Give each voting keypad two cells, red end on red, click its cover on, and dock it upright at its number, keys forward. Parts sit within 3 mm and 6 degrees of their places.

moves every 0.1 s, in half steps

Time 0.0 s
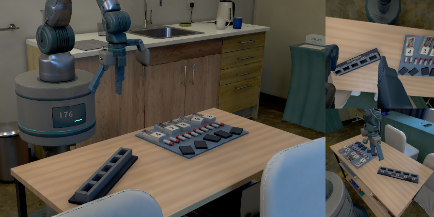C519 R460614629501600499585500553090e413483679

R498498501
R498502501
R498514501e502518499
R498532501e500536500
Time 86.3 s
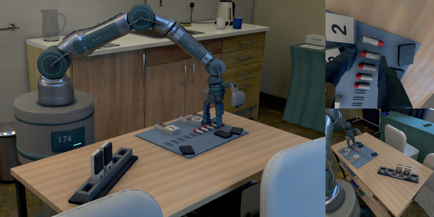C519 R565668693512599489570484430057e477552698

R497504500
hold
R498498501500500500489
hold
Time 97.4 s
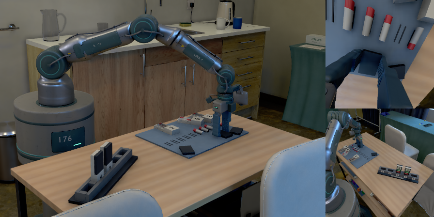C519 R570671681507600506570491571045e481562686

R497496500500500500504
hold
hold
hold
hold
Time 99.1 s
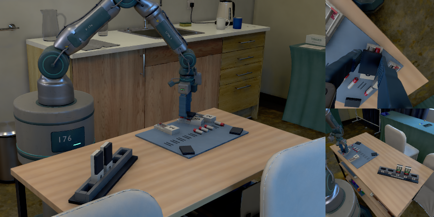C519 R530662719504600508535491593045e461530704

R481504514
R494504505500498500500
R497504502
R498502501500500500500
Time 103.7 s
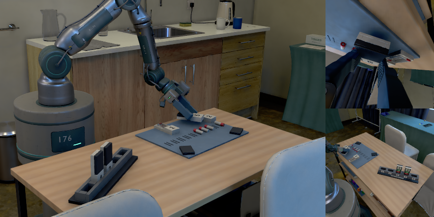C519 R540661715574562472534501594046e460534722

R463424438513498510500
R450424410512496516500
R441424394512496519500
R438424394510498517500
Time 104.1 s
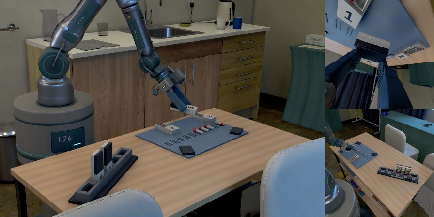C519 R530645696567572480532496595046e445517705

R439424395511500514500
R441424394508500514500
R443424393504500512500
R443426393503500510500
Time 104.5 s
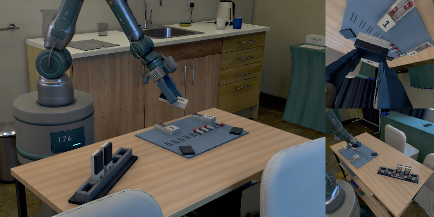C519 R518630674561578485531494595046e423505692

R446438401502498509500
R449448406500500510500
R447464402501500514500
R443476393502500519500
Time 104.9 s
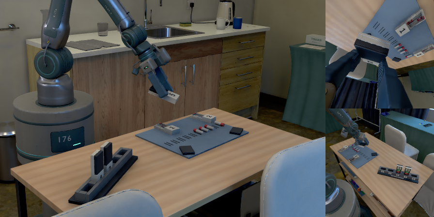C519 R508620655554583487531495595046e408501687

R439488388502500523500
R439496388505500526500
R439502391504498529500
R439502391504498529500
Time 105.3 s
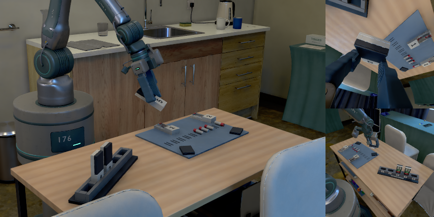C519 R495619632538592492530497595046e408501681

R437500392504496532500
R437500392505496534500
R439500391504496535500
R440500393504494535500
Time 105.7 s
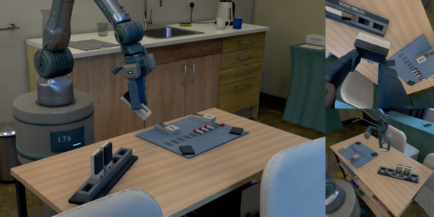C519 R482619610516599496527499596046e413505670

R440498393505494536500
R439498391506496538500
R439498391506496538500
R437498392507496540500
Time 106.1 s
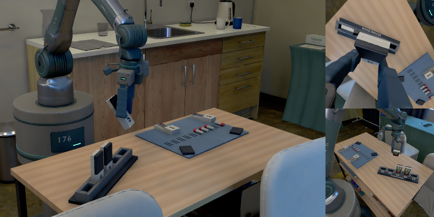C519 R470619588491600502524500597046e420512655

R438498394508498541500
R440498393508500541500
R440504393508504544500
R438510394508506544500
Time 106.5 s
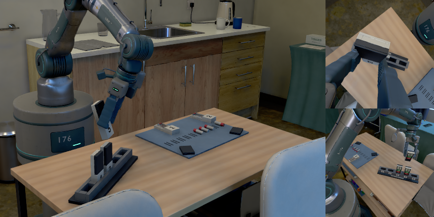C519 R457619566462592510525500597046e428527637

R445528404508508541500
R453544418508508534500
R466558441506504525500
R477562462506498518500
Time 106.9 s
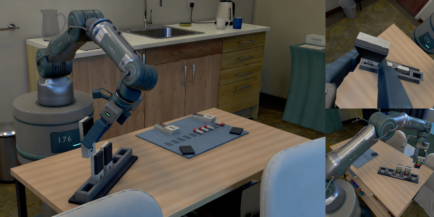C519 R448629550444581517530500596046e435551619

R487560482504494509500
R496560495
R500558500
R501558502
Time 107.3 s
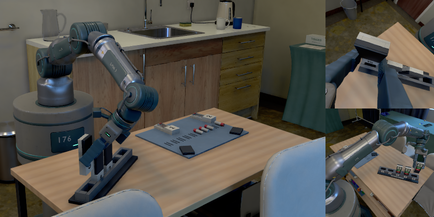C519 R447642548442579517527499596046e437560615

R500546503
R500530503
R500516503
R500510503
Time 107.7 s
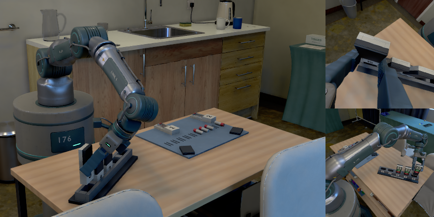C519 R447648548442579517527499596046e437564614

R500506503
hold
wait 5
R501496504
hold
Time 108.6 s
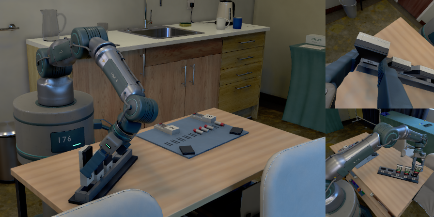C519 R447649548442580517527499596046e438564614

hold
R497498502
hold
R498500504498500501500
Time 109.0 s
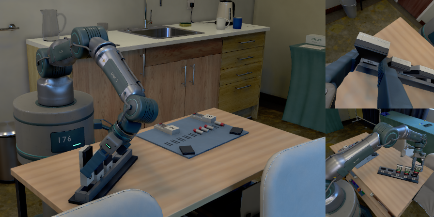C519 R447649549442580517527499596046e438564614

R501504504
R501506504500500503500
R500504503
R498502501
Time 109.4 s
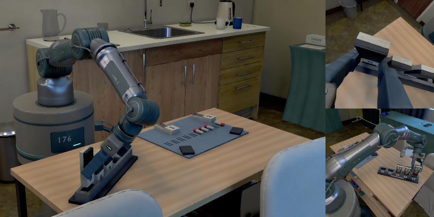C519 R447651549441579517527500596046e438565614

hold
hold
hold
hold
R498502501
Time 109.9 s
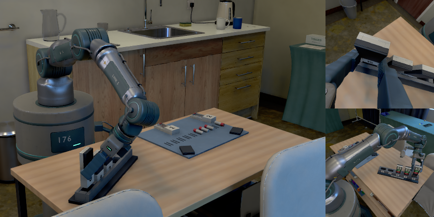C519 R447651549441579517527500596046e438565614

R497506500
R497508500
R498508501
R500506503497500500500
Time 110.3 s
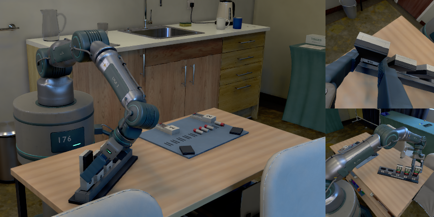C519 R447653549441579517527500596046e438567613

R500506503
R500506503
R498510501
R497510502
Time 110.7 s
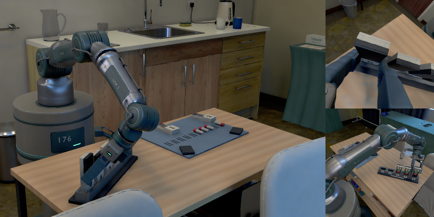C519 R447655548441579516527501596046e439567613

R497510502
R498508504
R498510501
R498510501
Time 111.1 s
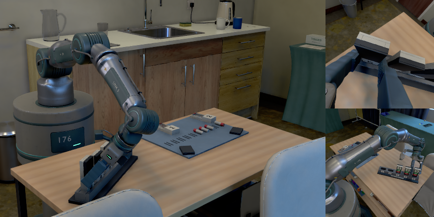C519 R447658548441579516527501596046e439568613

R498510501
R498508504
R497508502500500500510
R497504502500500500506
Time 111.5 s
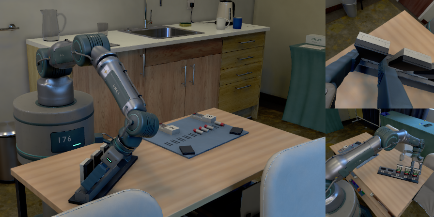C519 R447660549441579516527501596046e439570612

hold
hold
hold
hold
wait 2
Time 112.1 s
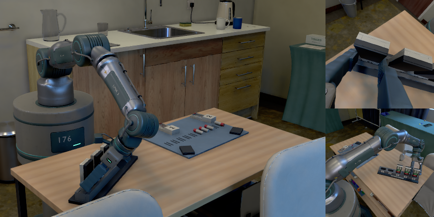C519 R447660549441579516527501596052e439570612

R502494503
R507486502
R517470500
R524454495
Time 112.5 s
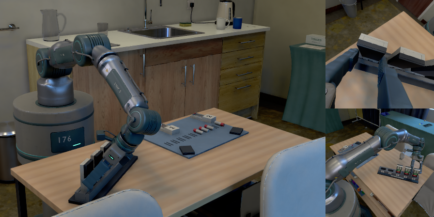C519 R450657548441579516527501596052e440570613

R524440495
R516434498
R512430499
R511436502500500500504
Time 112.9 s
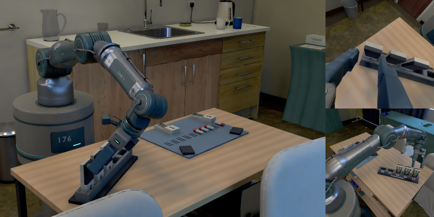C519 R453643547441579516527501596052e441568614

R514460515499498498500
R521486534499494496500
R537496567503486490500
R553498595508478487500
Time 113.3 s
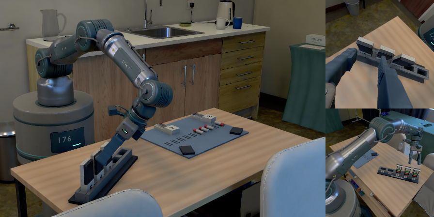C519 R458641554443581514523499597056e442559619

R563496611511474484500
R564498609512474486500
R563498608513476488500
R564500609513478488500
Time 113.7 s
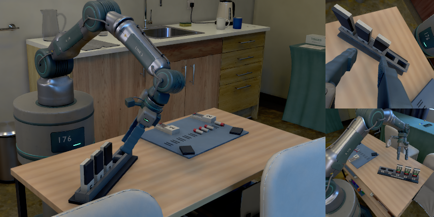C519 R473641579449585510501489599056e446544633

R563498611512478486500
R561498609511478484500
R563498608509478486500
R563498608509478486500
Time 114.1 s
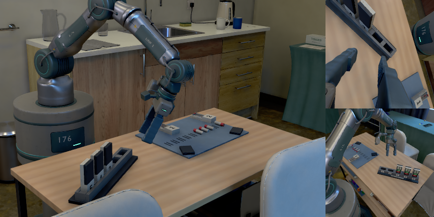C519 R487641601456589507483484597056e449536646

R563500608508478484500
R563498608508480481500
R563498608508480481500
R563498608508478481500
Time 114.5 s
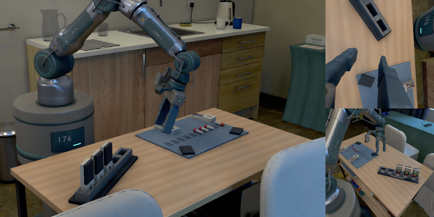C519 R500641624466594506466482592056e451530658

R565498607507478482500
R565500607506480481500
R566506608508480481500
R564516609508480481500
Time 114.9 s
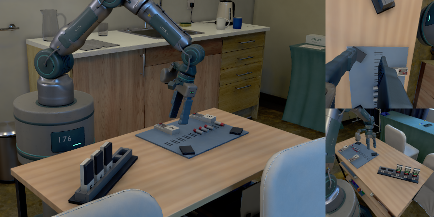C519 R514642647477597505450483585056e454527669

R563534608508480484500
R563548608509480486500
R564554609510482487500
R562556606509482488500
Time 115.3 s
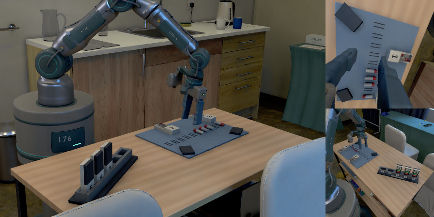C519 R528652669485598508437484576056e461532679

R555554594507486490500
R545552576507490490500
R531538552506492491500
R518524531
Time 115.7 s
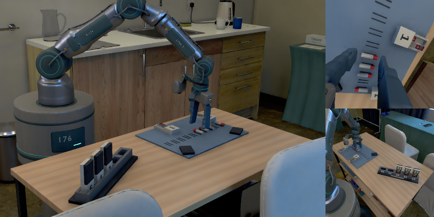C519 R537662684489599510430485570056e468539685

R507510512
R501506504502500499500
R498502501
hold
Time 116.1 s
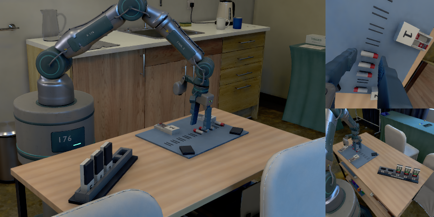C519 R537664685490599511430485570056e469540686

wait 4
R498496497
hold
hold
hold
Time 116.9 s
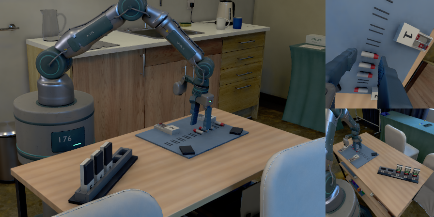C519 R537664684490599511430485570056e469540686

R497506500
R497516500
R497524500
R498522501
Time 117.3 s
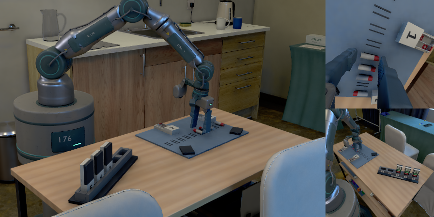C519 R537667684490599511430485570056e470542685

R498514501
R498504501
hold
R497498500500500500489
hold
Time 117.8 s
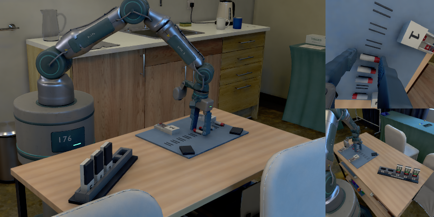C519 R537669684490599511430485570056e471543685

hold
hold
hold
hold
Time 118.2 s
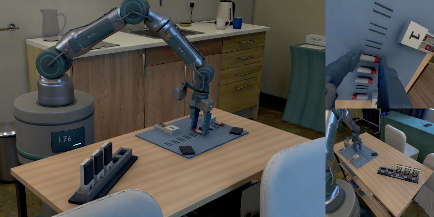C519 R537669684490599511430485570048e471544685

R499478506499510498497
R500462513499526498500
R504452525500548500500
R507460532501568502500
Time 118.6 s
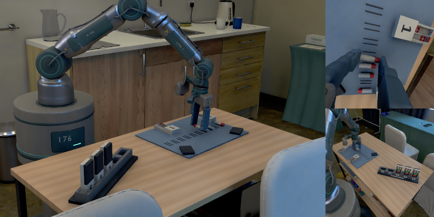C519 R538663687492599513444485582048e469540686

R510474537500578500500
R510488537500582500500
R510496537500582500500
R509498536502580499500
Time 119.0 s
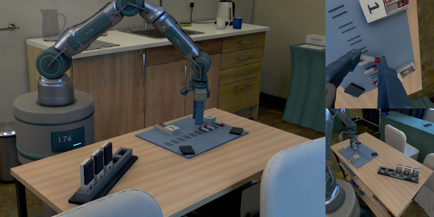C519 R541660694500599515498485599048e466536689

R509498536502580499500
R509496536502580499500
R510496537500580500500
R509496536500582500500
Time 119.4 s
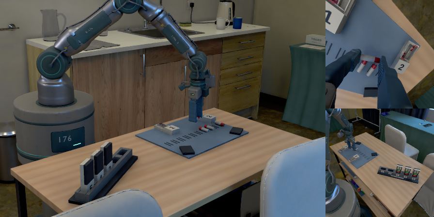C519 R543660702509599514552484584048e465534694

R508498534502582499500
R508498534500580497500
R508496534499580498500
R511496534499580498500
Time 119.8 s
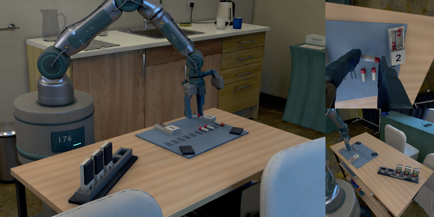C519 R545660709515599507590483541048e464533700

R510496533500580497500
R508498534500582497500
R507498532499582498500
R508498534499580498500
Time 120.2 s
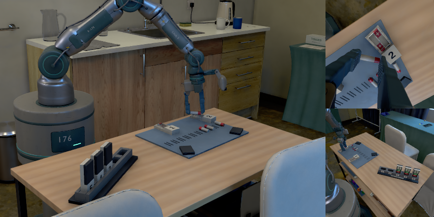C519 R547660715518598499598482492048e464535707

R506500528499570498500
R505500524500558497500
R502500516500540500500
R500500510500524500500
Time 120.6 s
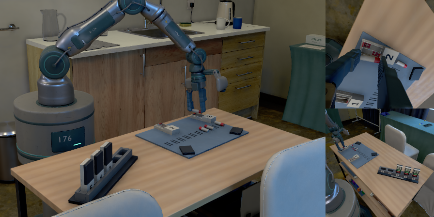C519 R549661721516598491582482446048e466538711

R498500504500512500500
R497500502
hold
hold
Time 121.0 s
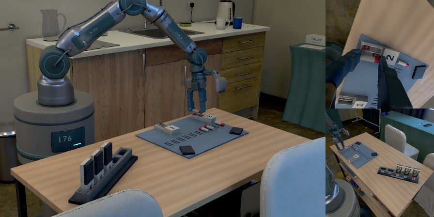C519 R549662721515598490579482442048e466538712

hold
R500504500
R500508500
R500512500
R498512501
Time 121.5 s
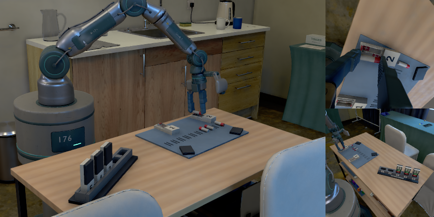C519 R550664721515598490579482442048e467540712

R498510501
R498506501500500500503
hold
R496498501
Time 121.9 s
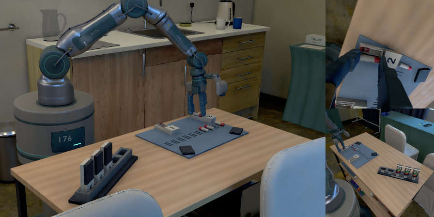C519 R550666722515598490579482442051e468541712

hold
hold
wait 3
R499484498500500500506
R500470497
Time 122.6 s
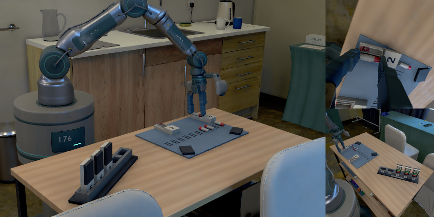C519 R550665722514598490579482442051e468541712

R503462488502502499500
R506468471500504500500
R513480443500506500500
R519490421500510500500
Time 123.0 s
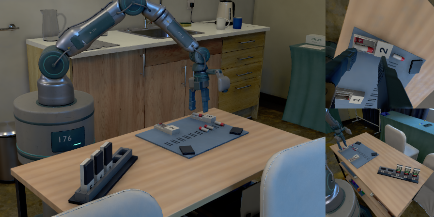C519 R552659713514598490577483439057e467538709

R519500408501512502500
R521504407501512502500
R520510410500512500500
R519514418500512500500
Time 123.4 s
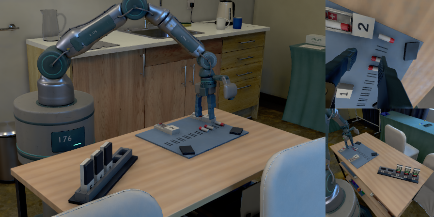C519 R557661694512599490572484432057e470541699

R512512439500508500500
R507508460500506500500
R502504483
R499502496
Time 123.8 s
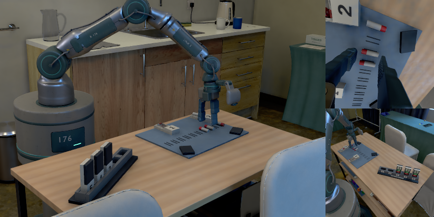C519 R558663687512599490569485430057e472544694

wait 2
R497498500
hold
R497500500
R497506502
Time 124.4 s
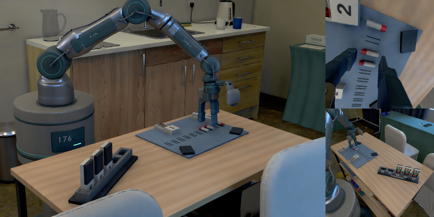C519 R558664686512599490569484430057e472545694

R497516502
R498522501
R498522501
R497512500
